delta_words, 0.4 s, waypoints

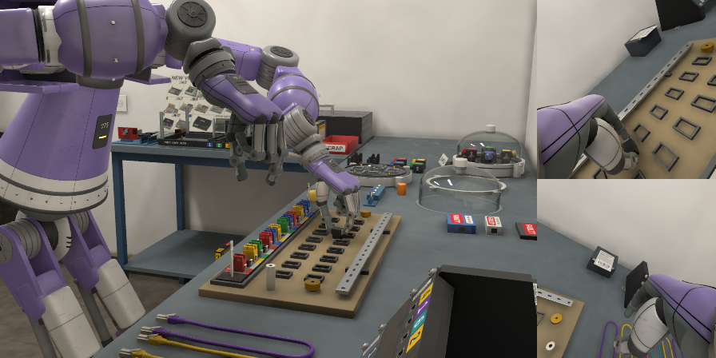R -17 165 805, 0 100 -1, 82 -1 -57, 19, tips 15 23 124, 15 70 125, 7 44 74, -10 40 66. L 138 345 1147, 5 100 -3, -79 5 61, 9, tips 15 -30 124, 15 -65 125, 6 -43 74, -10 -40 66. Base. Camera 384, 0 21 98, 100 0 0

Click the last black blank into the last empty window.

Rt500500500i500500500m500500500r500500499 L left 1 up 24 tipaway 0 close 9t501485496i502513496m500500495r500500496 B500500500
